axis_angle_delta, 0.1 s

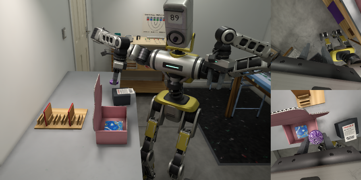R 341 -232 248, 11 -17 -98, -82 -58 1, 45. L 290 260 340, 0 0 -100, -42 -91 0, 40. Base. Camera 1156 372 698, -77 -45 -45, -52 86 4

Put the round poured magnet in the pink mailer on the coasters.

right position: 4.0 3.9 -3.4; rotation: 0.30 -0.04 -0.95 1.6; gripper: 3.5
left position: 0.0 0.0 0.0; rotation: -0.28 0.91 0.32 0.1
base: 0.0 0.0 0.0
